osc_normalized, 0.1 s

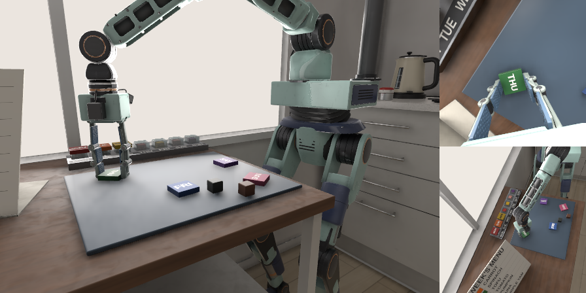R 638 -170 31, -1 0 -100, -69 72 1, 50. Base. Camera 868 475 235, -66 -72 -23, -74 68 0

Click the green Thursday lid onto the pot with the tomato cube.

[-0.011, -0.013, 0.057, 0.000, 0.000, 0.041, 0.42, 0.000, 0.000, 0.000]
